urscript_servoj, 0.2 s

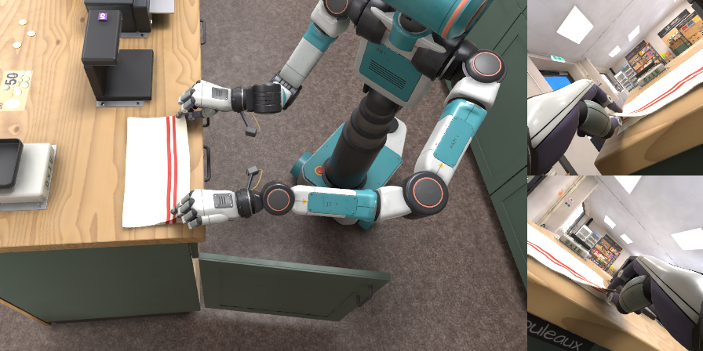R joints 28 11 -12 125 -51 -85 39, 568 -322 880, 46 -54 -71, 46 -53 71, 0, tips 17 44 121, 22 57 121, 5 36 100, -9 29 92, -21 31 87. L joints 85 15 -80 69 18 -15 57, 768 -128 880, 54 -46 -71, -55 45 -71, 0, tips 18 -47 119, 22 -60 122, 5 -29 74, -8 -26 70, -18 -29 63. Torso joints 241. Camera 1000 206 1769, -43 -25 -87, -64 76 9
servoj([0.4896, 0.1939, -0.2015, 2.1845, -0.8922, -1.4911, 0.6851]) # right
rq_move(255) # right
set_thumb([0.017, 0.044, 0.121]) # right
set_index([0.022, 0.057, 0.121]) # right
set_middle([0.005, 0.036, 0.100]) # right
set_ring([-0.009, 0.029, 0.092]) # right
set_little([-0.021, 0.031, 0.087]) # right
servoj([1.4781, 0.2548, -1.3880, 1.2022, 0.3111, -0.2657, 0.9969]) # left
rq_move(255) # left
set_thumb([0.018, -0.047, 0.119]) # left
set_index([0.022, -0.060, 0.122]) # left
set_middle([0.005, -0.029, 0.074]) # left
set_ring([-0.008, -0.026, 0.070]) # left
set_little([-0.018, -0.029, 0.063]) # left
set_torso([0.241])

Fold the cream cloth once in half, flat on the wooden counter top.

servoj([0.4913, 0.1929, -0.2028, 2.1825, -0.8922, -1.4907, 0.6854]) # right
set_thumb([0.014, 0.058, 0.114]) # right
set_index([0.020, 0.048, 0.118]) # right
set_middle([0.006, 0.032, 0.096]) # right
set_little([-0.022, 0.031, 0.087]) # right
servoj([1.4788, 0.2537, -1.3885, 1.1979, 0.3120, -0.2637, 0.9963]) # left
set_thumb([0.018, -0.051, 0.117]) # left
set_index([0.021, -0.054, 0.120]) # left
set_ring([-0.008, -0.026, 0.069]) # left
set_little([-0.017, -0.029, 0.065]) # left
